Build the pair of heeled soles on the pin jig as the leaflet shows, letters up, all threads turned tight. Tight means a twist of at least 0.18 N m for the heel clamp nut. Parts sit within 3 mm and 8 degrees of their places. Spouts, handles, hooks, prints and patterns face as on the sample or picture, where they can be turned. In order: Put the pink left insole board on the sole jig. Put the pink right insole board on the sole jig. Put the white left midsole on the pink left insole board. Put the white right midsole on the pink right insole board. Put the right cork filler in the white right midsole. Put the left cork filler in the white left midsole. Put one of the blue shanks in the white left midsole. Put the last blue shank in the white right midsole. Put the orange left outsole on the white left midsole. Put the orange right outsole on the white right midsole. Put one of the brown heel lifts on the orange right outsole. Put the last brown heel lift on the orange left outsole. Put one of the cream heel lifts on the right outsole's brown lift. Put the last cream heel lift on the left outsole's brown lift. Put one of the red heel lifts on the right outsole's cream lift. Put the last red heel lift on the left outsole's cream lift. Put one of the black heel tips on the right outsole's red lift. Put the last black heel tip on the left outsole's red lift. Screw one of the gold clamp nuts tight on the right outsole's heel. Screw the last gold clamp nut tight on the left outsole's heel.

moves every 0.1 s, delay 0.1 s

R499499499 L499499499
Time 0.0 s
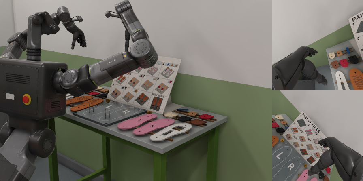C515 R495556681500600500548500588096t515488623i521606624m504606625r487607622l472604602e507551598 L413566768500600500452500412096t515512623i521394624m504394625r487393622l472396602e332555737

R498495499e503503507 L498495498e506506503
R497487498e507507517 L498486498501500500500e514511504
R497479498501500499500e508506524 L498479498e520511503
R499479499e506503524 L499479499e522509500
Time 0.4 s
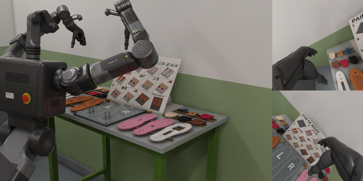C515 R495553681500600500548500588096t515488623i521606624m504606625r487607622l472604602e509552601 L413562768500600501452501412096t515512623i521394624m504394625r487393622l472396602e334557738

R500484500500500500500e504503522 L499485500e523511499
R500494501e502508520 L499496502499500500500e521516500
Re502508514 Le514514501
R499501501499500500500
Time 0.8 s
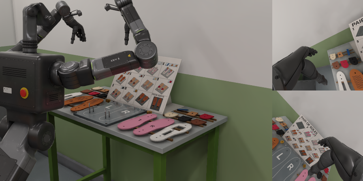C515 R495549680500600501548500588096t515488623i521606624m504606625r487607622l472604602e511554609 L413558768500600500452500412096t515512623i521394624m504394625r487393622l472396602e343562738

R498497500 L499497499
hold
hold
B498497495
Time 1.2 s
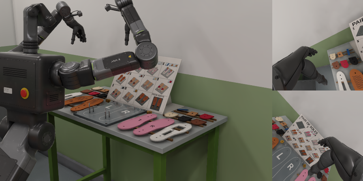C515 R495549681500600500548500588096t515488623i521606624m504606625r487607622l472604602e511555611 L413558768500600500452500412096t515512623i521394624m504394625r487393622l472396602e344563738

B493489482
B486477464
B480467448
B476462439
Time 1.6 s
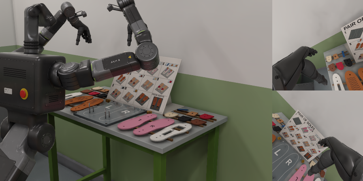C515 R501548668501600499554501584096t515488623i521606624m504606625r487607622l472604602e513555600 L425559761501600499446500416096t515512623i521394624m504394625r487393622l472396602e353563735

B475461437
B477464444
B484474458
B491485475
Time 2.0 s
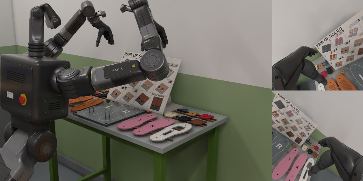C515 R518549626500600501567500574096t515488623i521606624m504606625r487607622l472604602e515555559 L459557731500600501433500426096t515512623i521394624m504394625r487393622l472396602e382563721

hold
hold
hold
hold
